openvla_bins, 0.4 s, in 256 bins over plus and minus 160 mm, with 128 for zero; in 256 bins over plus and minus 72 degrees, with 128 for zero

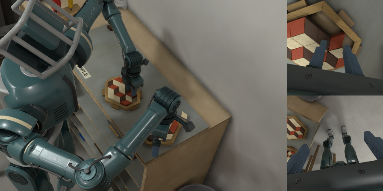R 52 142 1353, -8 63 77, -26 73 -63, 110. L -57 -22 1902, -8 62 78, 57 67 -48, 34. Base. Camera 1527, 8 -63 -77

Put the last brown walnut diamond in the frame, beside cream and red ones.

128 128 128 128 128 128 255 114 76 162 130 110 106 85 128 128 128
